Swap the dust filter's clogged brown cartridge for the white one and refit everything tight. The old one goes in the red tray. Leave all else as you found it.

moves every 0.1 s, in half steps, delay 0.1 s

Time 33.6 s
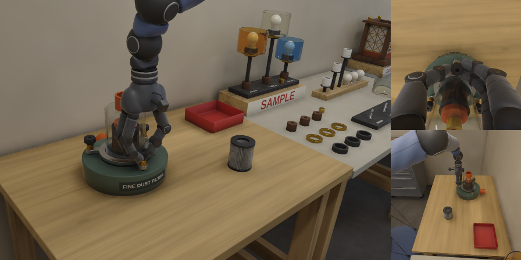C525 R479614453500600500422500438020t500479676i515521678m485521678e565481505

R501492497500462500500t500509497m500493498
R500496500500462500500t500510497i500490497m500492498
R499498498500462500500t500512495i500489496m500491497
R499498498500464500500t500513495i500488496m500490497
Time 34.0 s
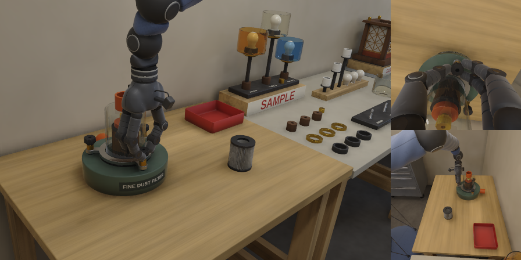C525 R479614453500600500441500419019t500479676i515521678m485521678e565478503

R501496497500478500500e497492490
R501496497500492500500
Rt500511496i500490496m500492497
R501498497t500508497i500492497m500494498
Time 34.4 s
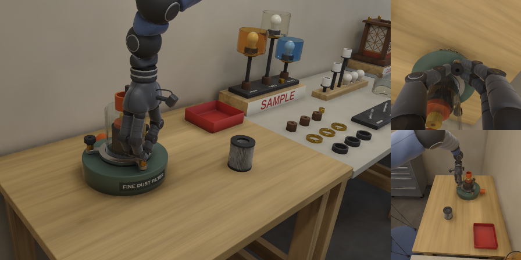C525 R479614453500600500453500412018t500480676i515521678m485520678e564476502

R501496497
R501486497
R501476497
R506474500500496500500
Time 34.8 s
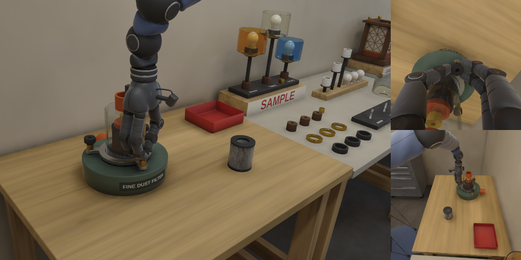C525 R479612454500600500453500412019t500479676i515521678m485520678e565475502

R512478505500488500500
R527482519500470500500e520494525
R540486534500450500500e530500543
R540494553500436500500t500510497e534512556
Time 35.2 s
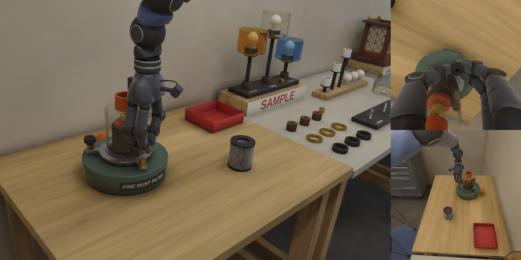C525 R483608457500600500468500405019t500479676i515521678m485520677e570472507

R532506563500432500500t500511496i500490497m500492498e531518553
R518530565500434500500t500512495i500489496m500491497e519536547
R504548560500440500500t500513495e506550538
R498554540499460498500m500491497e495550523
